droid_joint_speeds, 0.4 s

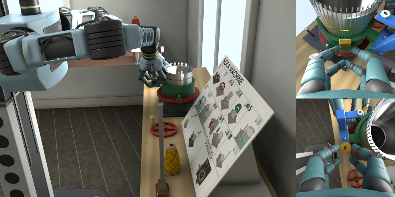R joints 101 19 -104 97 -77 54 -97, 453 75 897, 6 41 -91, 99 -15 -1, 25, tips 19 -21 131, 19 20 131, -19 17 130, -19 -17 130. L joints 77 73 -93 115 -87 37 -110, 500 188 854, 39 -55 -74, -82 -57 0, 19, tips 19 17 130, 19 -19 131, -19 -4 125, -19 4 125. Torso joints 623. Base. Camera 446 -1002 1321, -2 91 -42, 100 0 -4

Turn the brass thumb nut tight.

[0.54, -0.38, -0.39, 0.44, -0.81, -0.07, 3.06, 0.96, -0.001, 0.047, -0.020, 0.000, -0.066, -0.035, 0.000, -0.073, -0.037, 0.000, 0.073, -0.037, 0.00, 0.00, 0.00, 0.00, 0.00, 0.00, 0.00, 0.96, 0.000, 0.000, 0.000, 0.000, 0.000, 0.000, 0.000, 0.000, 0.000, 0.000, 0.000, 0.000, 0.001, 0.000, 0.000, 0.000]
